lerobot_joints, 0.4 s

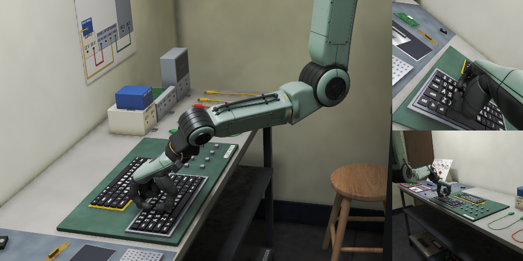R joints -46 0 89 -28 -64 51, 466 298 28, 0 0 -100, 100 3 0, 5, tips 22 39 129, 24 72 131, 8 54 77, -13 51 68. Torso joints 841. Camera -204 1417 782, 40 -83 -39, -91 -41 -7
{"j1.pos": -46.0, "j2.pos": 0.3, "j3.pos": 89.1, "j4.pos": -27.6, "j5.pos": -63.9, "j6.pos": 51.1, "grip.pos": 4, "thumb_x.pos": 22.0, "thumb_y.pos": 38.8, "thumb_z.pos": 128.7, "index_x.pos": 24.2, "index_y.pos": 71.7, "index_z.pos": 130.8, "middle_x.pos": 8.2, "middle_y.pos": 53.6, "middle_z.pos": 76.6, "ring_x.pos": -13.3, "ring_y.pos": 51.5, "ring_z.pos": 67.7, "t1.pos": 841.4}

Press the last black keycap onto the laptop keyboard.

{"j1.pos": -46.8, "j2.pos": -0.8, "j3.pos": 88.6, "j4.pos": -28.4, "j5.pos": -62.9, "j6.pos": 52.7, "grip.pos": 5, "thumb_x.pos": 22.1, "thumb_y.pos": 38.2, "thumb_z.pos": 128.7, "index_x.pos": 23.5, "index_y.pos": 74.1, "index_z.pos": 130.7, "middle_x.pos": 8.2, "middle_y.pos": 52.3, "middle_z.pos": 88.0, "ring_x.pos": -13.3, "ring_y.pos": 48.3, "ring_z.pos": 78.1, "t1.pos": 841.4}
